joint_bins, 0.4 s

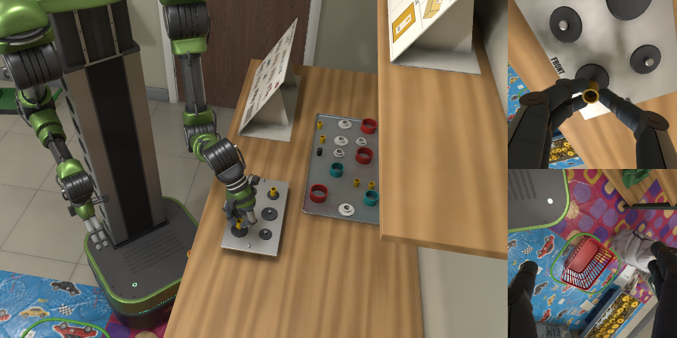R joints 1 -46 126 0 -100 -1, 173 -220 687, 34 0 -94, 94 0 34, 126, tips 0 -75 146, 12 74 147, -12 74 147. L joints -18 13 115 -21 -95 -154, 530 117 902, -3 0 -100, 96 28 -3, 9, tips 0 14 145, 12 -12 147, -12 -11 146. Torso joints 560. Base. Camera 1244 -374 2012, -56 42 -72, 57 82 3

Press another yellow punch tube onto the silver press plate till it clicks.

128 128 128 128 128 128 255 128 128 128 128 128 128 128 128 128 128 125 124 128 134 130 0 128 132 129 128 124 129 128 125 129 128 128 128 128
